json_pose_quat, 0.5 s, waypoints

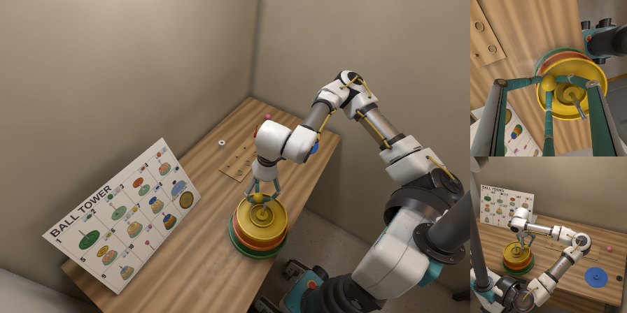R 429 71 140, 0 0 -100, -81 59 0, 33, tips 0 -22 199, 20 12 200, -20 12 200. Base. Camera 191 453 862, 45 -47 -76, -68 -73 5
{"arm": {"position": [0.429, 0.071, 0.140], "rotation": [0.001, 0.454, -0.891, -0.002], "gripper": 0.033, "thumb": [0.000, -0.022, 0.199], "index": [0.020, 0.012, 0.200], "middle": [-0.020, 0.012, 0.200]}, "base": [0.000, 0.000, 0.000]}

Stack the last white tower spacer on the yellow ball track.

{"arm": {"position": [0.432, 0.070, 0.163], "rotation": [-0.001, 0.453, -0.891, -0.001], "gripper": 0.045, "thumb": [0.000, -0.029, 0.199], "index": [0.025, 0.015, 0.200], "middle": [-0.025, 0.014, 0.200]}}
